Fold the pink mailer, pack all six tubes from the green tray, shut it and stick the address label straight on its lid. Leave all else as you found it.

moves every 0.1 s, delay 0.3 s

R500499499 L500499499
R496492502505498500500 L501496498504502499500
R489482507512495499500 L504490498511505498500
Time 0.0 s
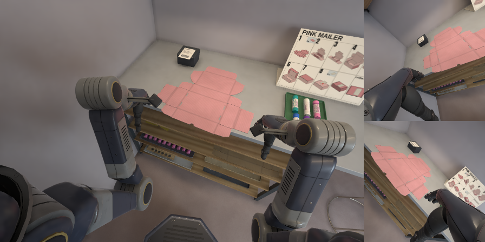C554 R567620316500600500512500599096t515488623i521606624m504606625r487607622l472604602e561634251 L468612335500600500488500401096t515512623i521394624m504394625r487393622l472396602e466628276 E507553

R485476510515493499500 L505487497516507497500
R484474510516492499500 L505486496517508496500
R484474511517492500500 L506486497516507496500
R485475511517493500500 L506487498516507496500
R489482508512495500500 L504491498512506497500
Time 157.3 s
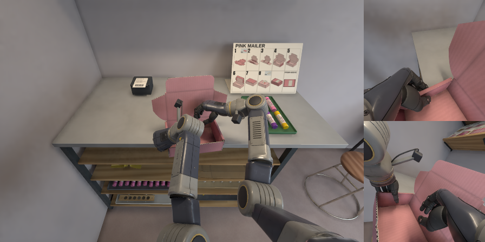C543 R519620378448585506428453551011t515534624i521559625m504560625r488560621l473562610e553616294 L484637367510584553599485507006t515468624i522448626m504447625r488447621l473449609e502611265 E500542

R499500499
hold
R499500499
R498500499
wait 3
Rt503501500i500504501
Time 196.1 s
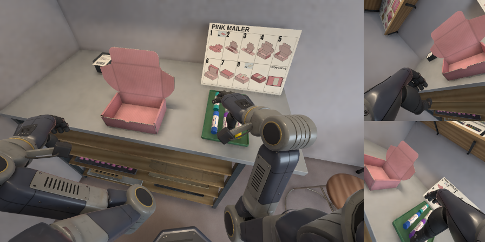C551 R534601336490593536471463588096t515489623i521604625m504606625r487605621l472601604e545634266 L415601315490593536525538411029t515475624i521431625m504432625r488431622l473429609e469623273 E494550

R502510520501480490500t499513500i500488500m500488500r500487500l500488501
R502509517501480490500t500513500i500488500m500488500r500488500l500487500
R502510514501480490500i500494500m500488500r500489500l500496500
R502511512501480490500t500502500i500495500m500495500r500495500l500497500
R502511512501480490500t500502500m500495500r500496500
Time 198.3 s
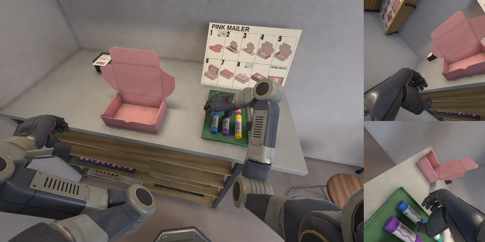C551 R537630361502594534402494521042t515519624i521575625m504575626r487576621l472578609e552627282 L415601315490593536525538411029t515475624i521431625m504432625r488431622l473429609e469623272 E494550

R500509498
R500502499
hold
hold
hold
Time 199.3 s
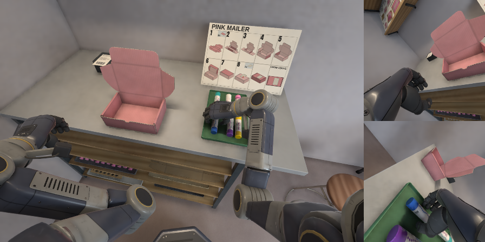C551 R537639361502594534402494521042t515519624i521575625m504575626r487576621l472578609e552630277 L415601315490593536525538411029t515475624i521431625m504432625r488431622l473429609e469623272 E494550

Rt500504500i500495500m500494500r500495500l500495500
Ri500495500m500495500r500495500l500495500
Rt500504500i500495500m500494500r500495500l500495500
Rt500504500i500495500m500494500r500495500l500495500
Rt500504500i500495500m500494500r500495500l500495500
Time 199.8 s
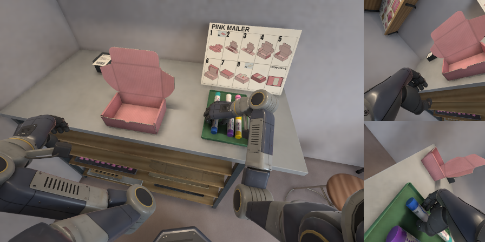C551 R537638361502594534402494521031t515523624i521569625m504569626r488570621l472572609e552630278 L415601315490593536525538411029t515475624i521431625m504432625r488431622l473429609e469623272 E494550

Rt500499500i500495500m500500499r500495500l500495500
Rt500506499i500498499m500498499r500495500l500494500
Rt501513497i500496498m500497498r500496500
Rt502520494i500493497m500495498
Rt501518495r500498499
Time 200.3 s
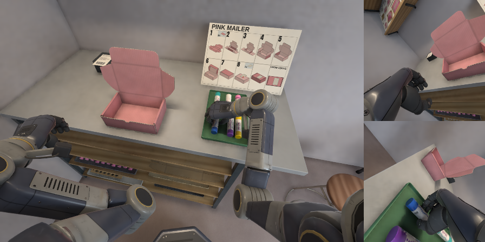C551 R537638361502594534402494521023t515525625i521563626m504563626r488562622l472564609e552630278 L415601315490593536525538411029t515475624i521431625m504432625r488431622l473429609e469623272 E494550

Ri499490497m500493498r500497499
hold
R500497499r500498499
R501492499i500490497
R501484499
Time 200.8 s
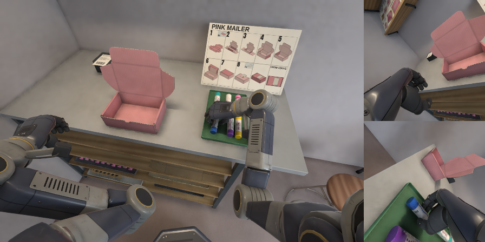C551 R537638361502594534402494521021t516528624i521564625m504563625r487558621l472559609e552630278 L415601315490593536525538411029t515475624i521431625m504432625r488431622l473429609e469623272 E494550

R500472499
R493465498500500501500r500500501
R477469497499500503500
R460476497499501505500e485494509
R451480497499501506500t500517495m501493497r501498500e481496505
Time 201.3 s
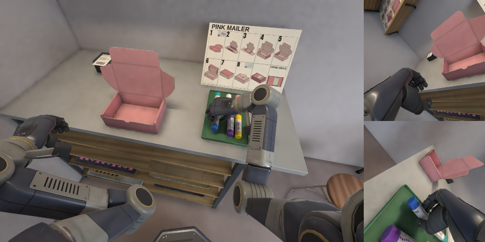C551 R537631361502594534402494521021t516528624i521563625m503563626r487557621l472559609e552628281 L415601315490593536525538411029t515475624i521431625m504432625r488431622l473429609e469623272 E494550

R447481497499501506500
R447480498499501506500
R448479500500500506500
R449479501501500506500
R448481503502500506500
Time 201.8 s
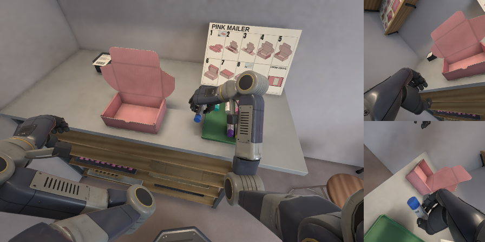C551 R516618359494594532404486523021t516528624i521563625m504563626r488557622l472559609e545625286 L415601315490593536525538411029t515475624i521431625m504432625r488431622l473429609e469623272 E494550

R447485506502500506500
R446489508502500505500
R446494510503499504500
R447500512504499504500
R447507513504499504500
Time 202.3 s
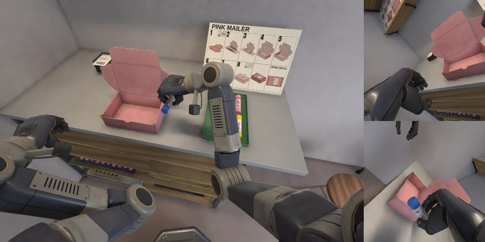C551 R486608361484593533406476523021t516527624i521563625m504562626r488557622l472559609e535620290 L415601315490593536525538411029t515475624i521431625m504432625r488431622l473429609e469623272 E494550

R449513515504499504500t499517495r500499499
R451518516504499504500e481489500
R458518514503499503500
R477511507
hold
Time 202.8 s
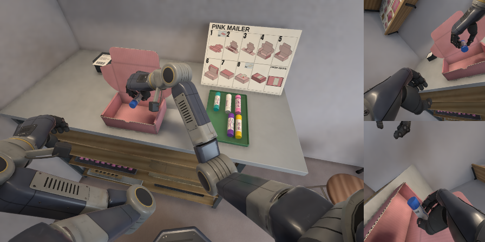C551 R456609369477590537407469520021t516527624i521563625m504562626r488557622l472559609e525613292 L415601315490593536525538411029t515475624i521431625m504432625r488431622l473429609e469623272 E494550

hold
R503500500501500501500
hold
hold
hold
